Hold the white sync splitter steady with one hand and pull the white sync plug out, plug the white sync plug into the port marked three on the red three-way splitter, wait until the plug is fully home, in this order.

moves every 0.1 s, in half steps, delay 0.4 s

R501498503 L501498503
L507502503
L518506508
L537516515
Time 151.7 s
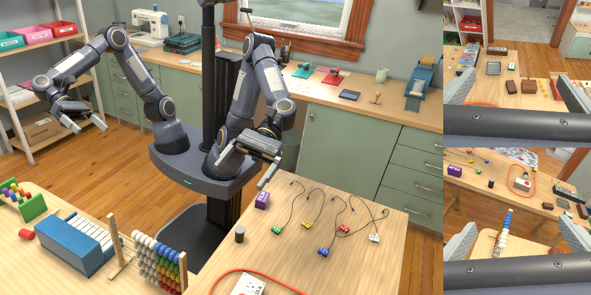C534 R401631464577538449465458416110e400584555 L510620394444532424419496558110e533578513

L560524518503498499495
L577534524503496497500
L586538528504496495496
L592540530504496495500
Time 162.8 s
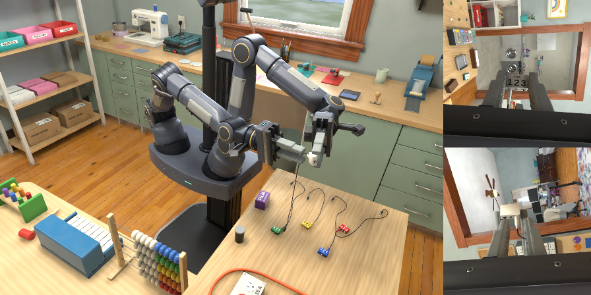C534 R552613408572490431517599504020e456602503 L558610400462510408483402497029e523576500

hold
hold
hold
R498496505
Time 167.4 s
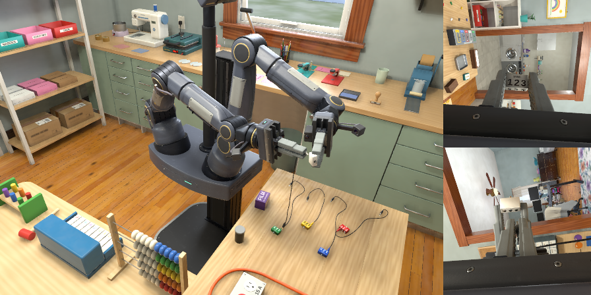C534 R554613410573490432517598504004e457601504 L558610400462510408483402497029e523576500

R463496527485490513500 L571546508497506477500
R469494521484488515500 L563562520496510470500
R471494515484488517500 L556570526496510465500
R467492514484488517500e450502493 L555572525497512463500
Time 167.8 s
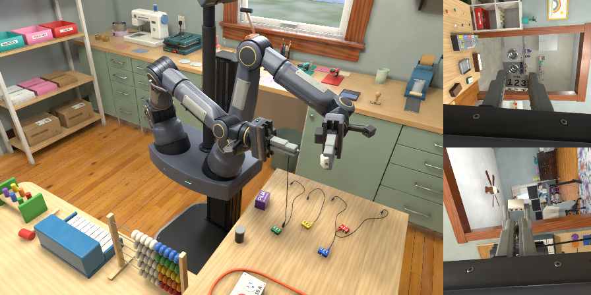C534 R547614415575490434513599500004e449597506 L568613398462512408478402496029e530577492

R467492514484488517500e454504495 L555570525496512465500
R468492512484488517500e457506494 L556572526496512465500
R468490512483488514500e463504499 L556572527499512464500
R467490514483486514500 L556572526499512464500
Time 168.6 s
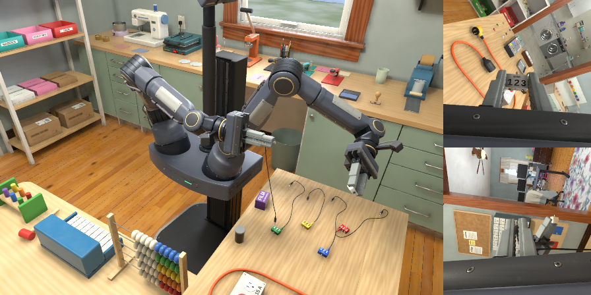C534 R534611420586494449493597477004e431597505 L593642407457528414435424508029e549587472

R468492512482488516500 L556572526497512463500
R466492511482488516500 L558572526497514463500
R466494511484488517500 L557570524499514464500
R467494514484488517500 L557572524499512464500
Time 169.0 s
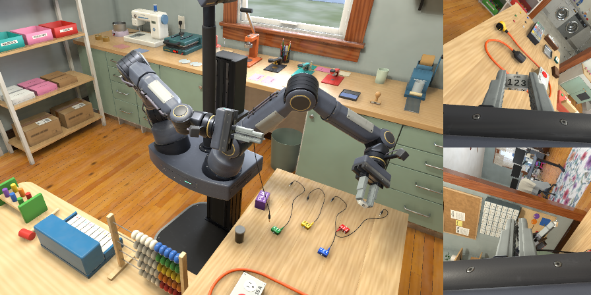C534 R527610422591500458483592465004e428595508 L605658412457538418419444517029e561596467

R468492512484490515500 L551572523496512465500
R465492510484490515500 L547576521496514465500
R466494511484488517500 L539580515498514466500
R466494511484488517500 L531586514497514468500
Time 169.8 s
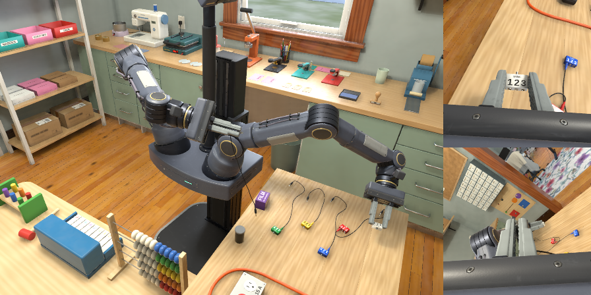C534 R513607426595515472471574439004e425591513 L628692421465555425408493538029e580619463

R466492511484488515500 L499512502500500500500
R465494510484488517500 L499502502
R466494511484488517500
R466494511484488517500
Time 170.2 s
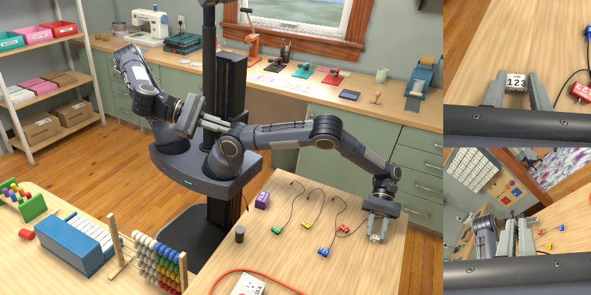C534 R506606428595523478469562428004e423590515 L630706422467557425409500541029e585627462

R465494510484488517500
R465494510484488517500
R467494509484488515500
R467492509484488515500
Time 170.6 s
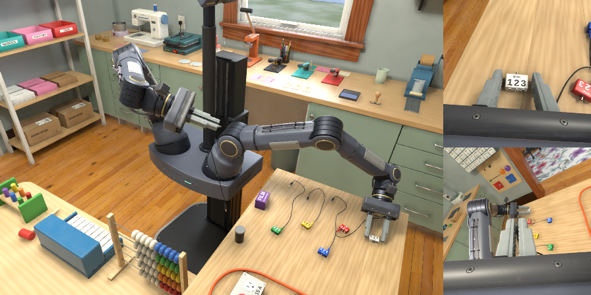C534 R498605430593532484469548418004e422590515 L630707422466558425409500541044e585629462

R465492510484488517500
R465494510482488516500
R465494510482488516500
R465494510484490515500
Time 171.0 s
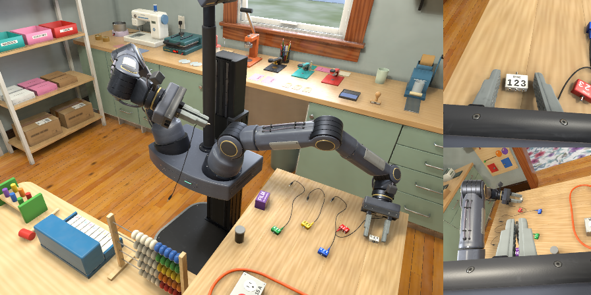C534 R491604431590542487472534410004e422591515 L630707422466558425409500541044e585629462

R465494508484490515500
R465494508484488517500
R462492511484488517500
R462492511485490513500
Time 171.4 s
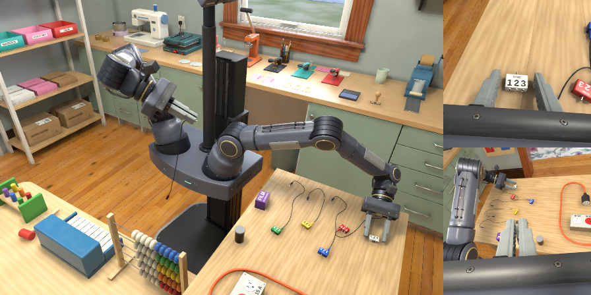C534 R482602433585552489477517404004e421590515 L630707422466558425409500541044e585628462

R463492509491492509500
R470492508495496506500
R482496505
hold
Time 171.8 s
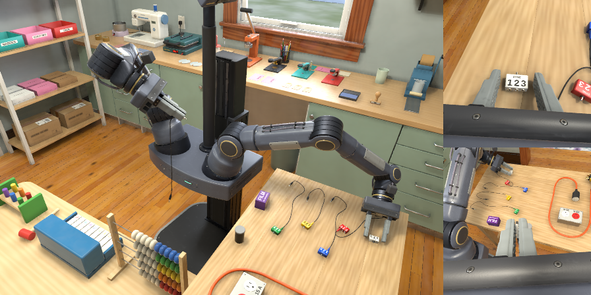C534 R474601435579560489484503401004e421590516 L630707422466558425409500541044e585629462

hold
hold
hold
hold
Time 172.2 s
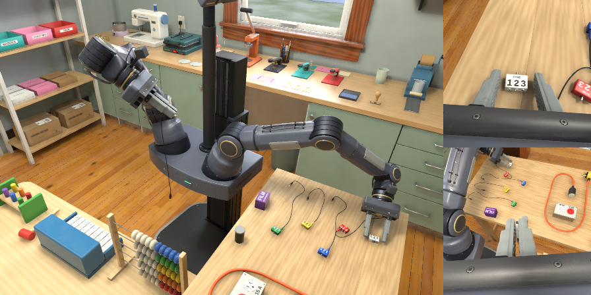C534 R470600436578562489486500401004e420591516 L630707422466558425409500541044e585629462

L500486504
L499474506500502500503
L495464511500510500500
L488460517500522500505
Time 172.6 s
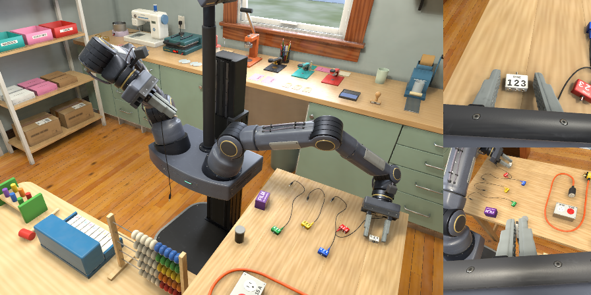C534 R470600435578562489486500401004e420591516 L630707422466558425409500541044e585629462

L473470525498530499500
L459486532498534499504
L453494536500536500500
L450498537499536502500
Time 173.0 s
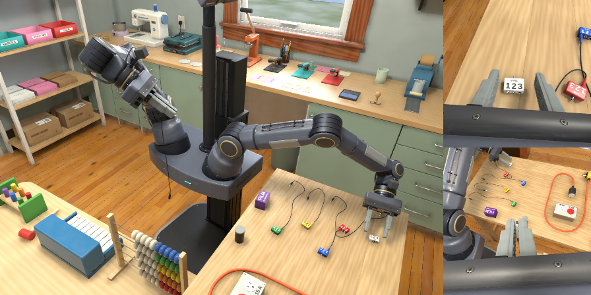C534 R470600436578562489486500401004e420591516 L629700424461558428412500548049e585626463

L454498534499532502500
L462498531500528500503
L471498524500520500500
L479500517500512500500
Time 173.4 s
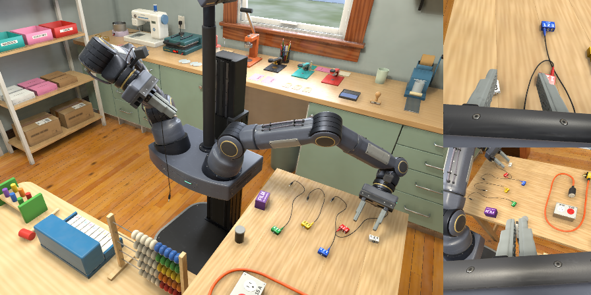C534 R470600436578562489486500401004e420591516 L621698430446557439426500567053e585626464

L489500510
hold
L499498502
hold
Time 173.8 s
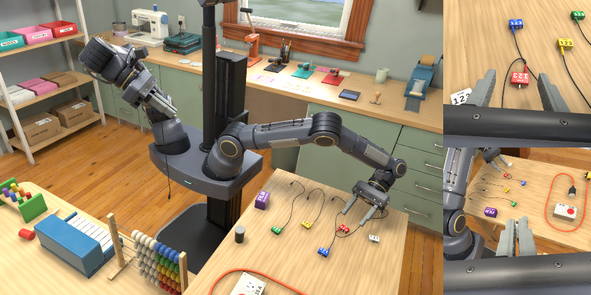C534 R470600435578562489486500401004e420591516 L613698436435557450439501580056e584625463

L497500501500500500496
L496506498
L493514497500500500487
L490526493
L486534492
L488530492
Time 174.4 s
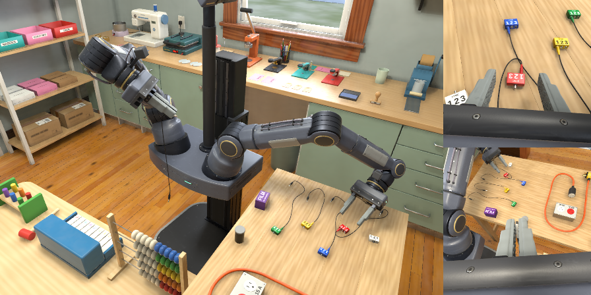C534 R470600436578562489486500401004e420591516 L612699436435557450440500580056e583625462

L493518497
L497508501502500501500
hold
hold
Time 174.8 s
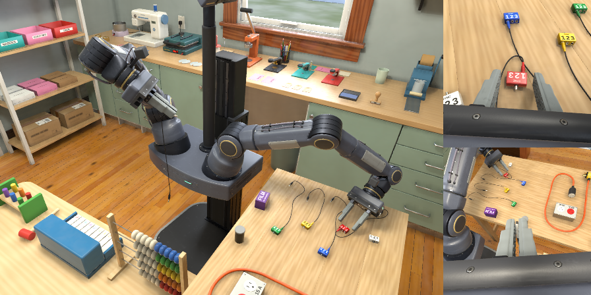C534 R470600435578562489486500401004e420591516 L610706434435557450440500580043e584627461

L499498502498500499460
L499498502498500499460
L499498502500500500460
hold
L499498502500500500470
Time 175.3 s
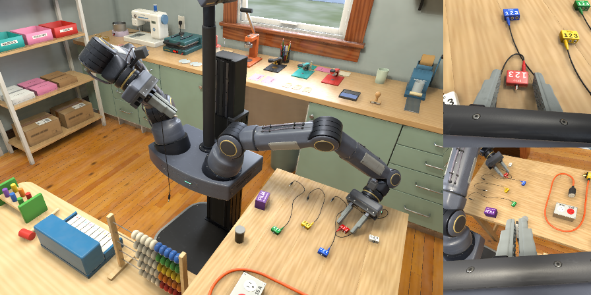C534 R470600435578562489486500401004e420591516 L609707434434557451440499580043e584628460

hold
hold
hold
hold
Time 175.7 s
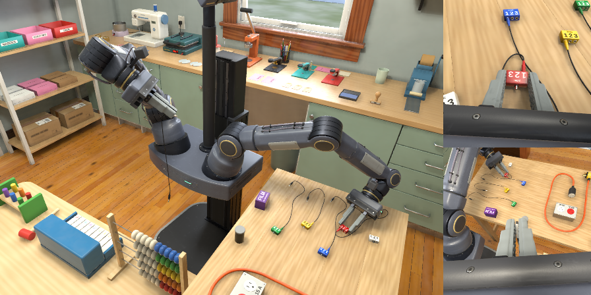C534 R470600435578562489486500401004e420591516 L609707434434557451440500580029e584628461

hold
L499486502
L499470502500498500500
L500448500500488500500
L500426496499476502500
L501408494499470502500
L501398492500468500500
L501394494498468499500
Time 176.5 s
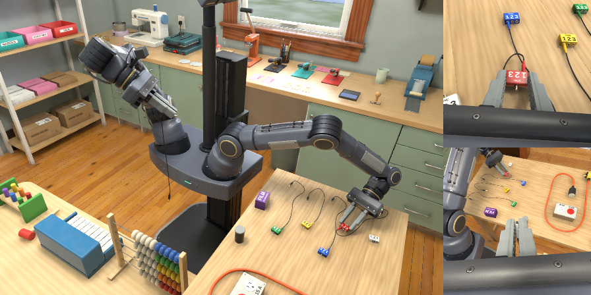C534 R470600435578562489486500401004e420591516 L609704434435557450439500579029e583626461

L501392494497470501500
L500396496499476502500
L500394496499480502500
L495396496497482501500
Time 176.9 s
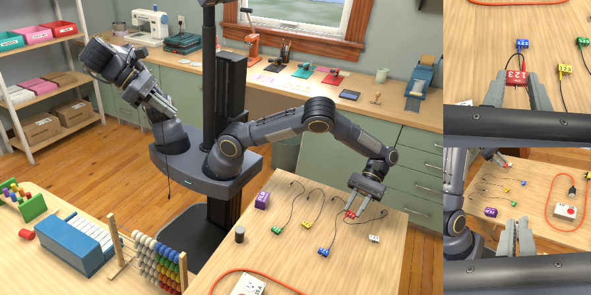C534 R470600436578562489486500401004e420591516 L610685433446557438424499565029e575611464

L493394497498484499500
L484396497500488500500
L477396496499492502500
L467402496497496501500
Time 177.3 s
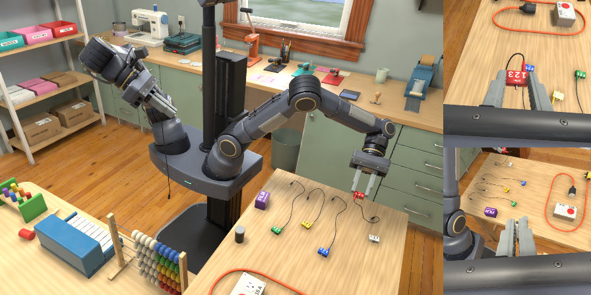C534 R470600435578562489486500401004e420591515 L610662431459556428413499549029e563596469

L457406498
L445408499
L435414499500504500500
L421426499497510501500
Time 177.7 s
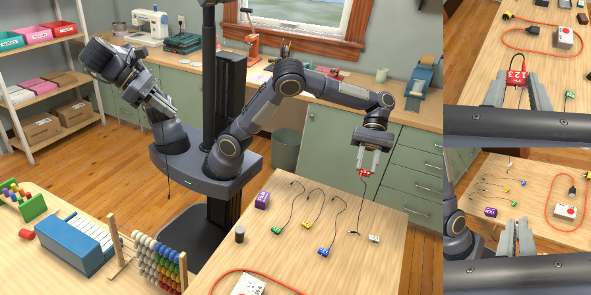C534 R470600436578562489486500401004e420591515 L607639430467556424408499540029e550587475

L414438501497512501500
L409450503499514502500
L402458504500518500500
L395468503500522500500
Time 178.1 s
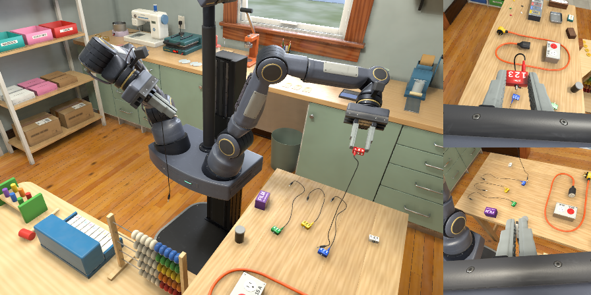C534 R470600436578562489486500401004e420591515 L595620429467556424408500540029e537580483

L394476502499526502500e455496541
L393484504499528502500e459498536
L392492506499530502500e466500537
L390496510497534501500e473502536
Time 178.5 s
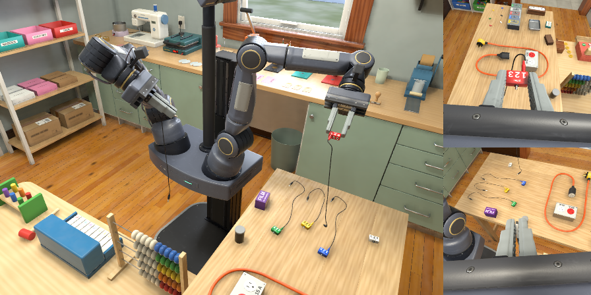C534 R470600435578562489486500401004e420591515 L575608428458555427413500550029e524576494

L395498509498536499500
R500498504 L399498509500538500500
L408498509499536502500
L415498508499536502500
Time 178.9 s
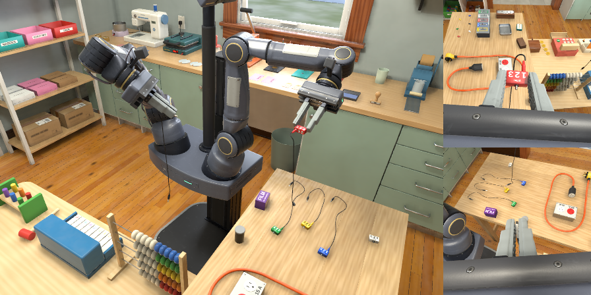C534 R470600435578562489486500401004e420591515 L551605428444554437425499566029e515575503

L421498510499536502500
L423498509499536502500e510500502
L425498510500536500500
L430498510500536500500
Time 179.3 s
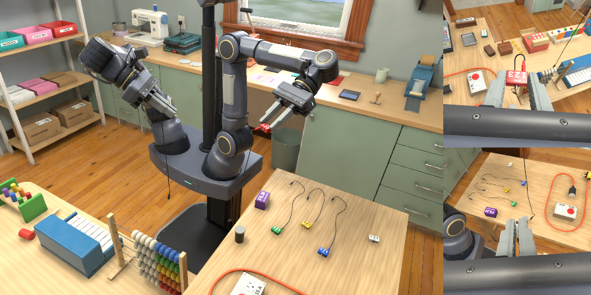C534 R470600436578562489486500401004e420591515 L529605430429554455446500584029e513576509

R501498503 L432496513499536502500
R510502502 L436496515499536502500
R521506503 L440496517499536502500
R535512500 L446496517499534502500
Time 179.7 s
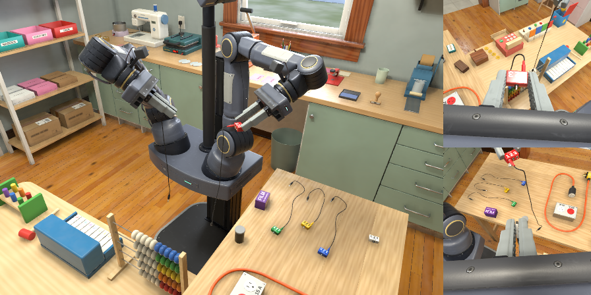C534 R470600436578562489486500401004e420591515 L511605431419554476471500596029e515576510

R545514498 L454496514500528500500
R540514498 L463496509500518500500
R526508501 L474496508499508502500
R512504503 L486498507
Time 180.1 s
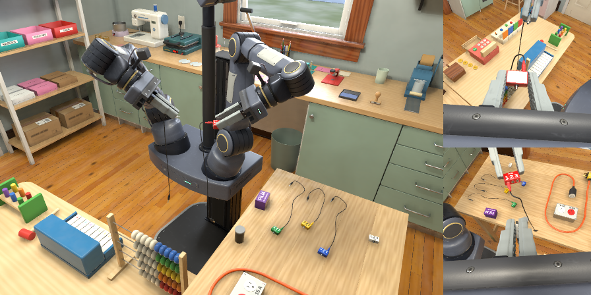C534 R472601435578562489486500401004e421591515 L497605433415553499499500600029e521576508

hold
L497498503500500500500
hold
L498498504
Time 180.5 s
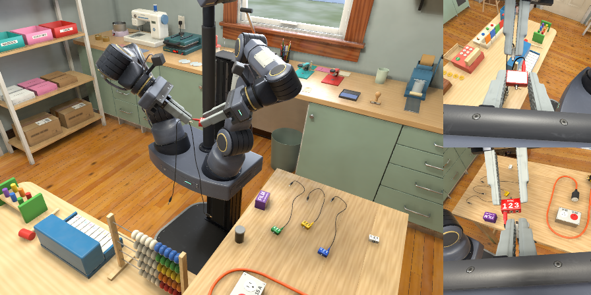C534 R480604434577562489486500401004e424590515 L488604435416553512514500599029e525576506

hold
hold
R501498503
hold
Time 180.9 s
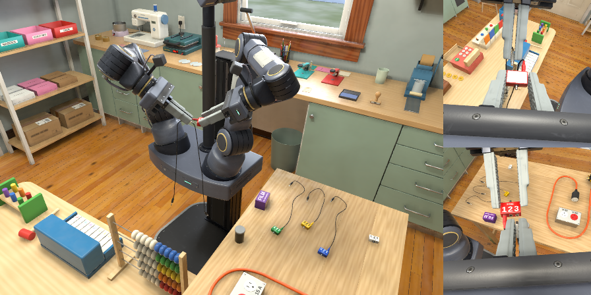C534 R481604434577562489486500401004e424590515 L488604435416553512514500599029e525576506

hold
hold
hold
hold
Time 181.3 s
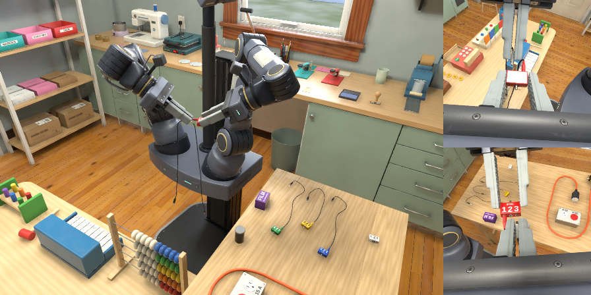C534 R481604434577562489486500401004e424590515 L488604435416553512514500599029e525576506

hold
hold
hold
hold
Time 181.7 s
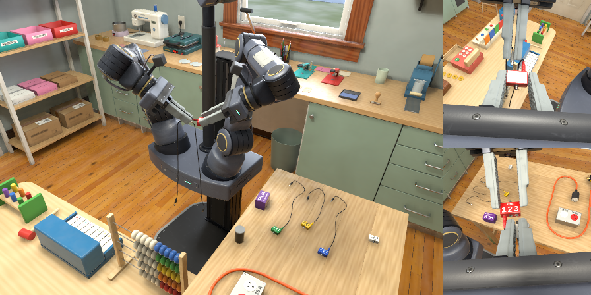C534 R481604434578562489486500401004e424590515 L488604435416553512514500599029e525576506

hold
hold
hold
hold
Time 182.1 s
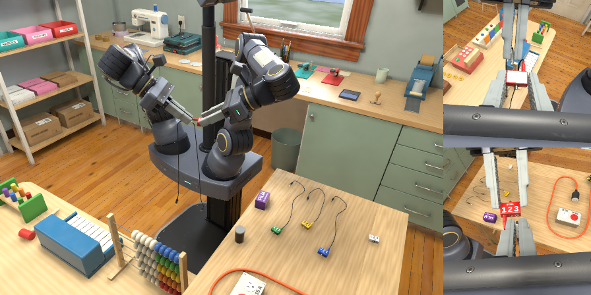C534 R481604434578562489486500401004e424590515 L488604435416553512514500599029e525576506

hold
hold
hold
hold
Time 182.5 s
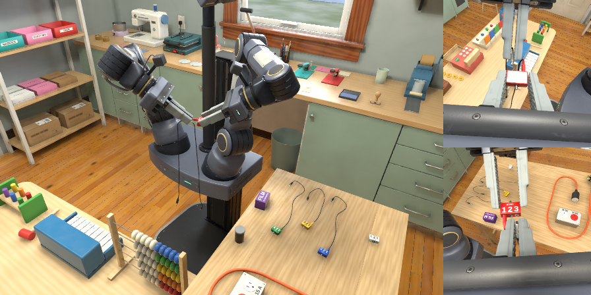C534 R481604434578562489486500401004e424590515 L488604435416553512514500599029e525576506

hold
hold
hold
hold
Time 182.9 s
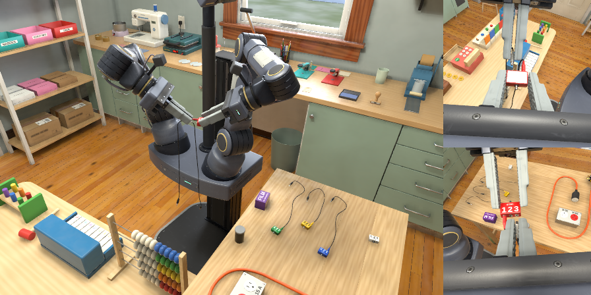C534 R481604434578562489486500401004e424590515 L488604435416553512514500599029e525576506

hold
R508500501
R513500499
R513500501
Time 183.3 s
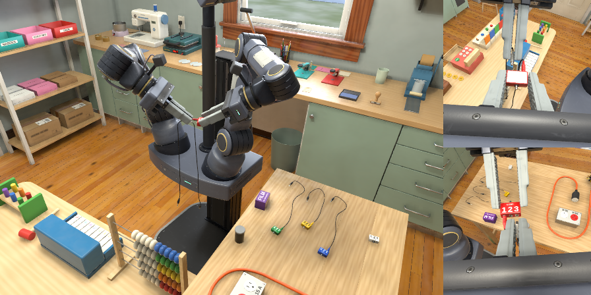C534 R481604434578562489486500401004e424590515 L488604435416553512514500599029e525576506

R510500502
R510498502
R513498501
R517500501499500497500
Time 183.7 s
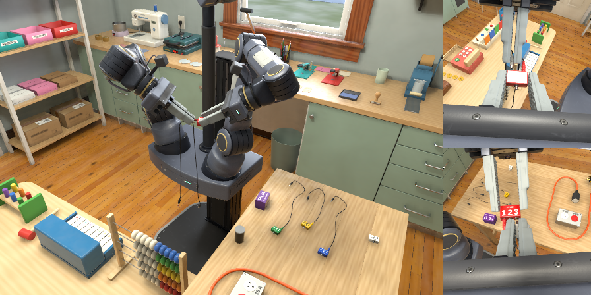C534 R483604434578562489486500401004e425591514 L488604435416553512514500599029e525576506

R519500502
R517498501
R514498502
R514500502
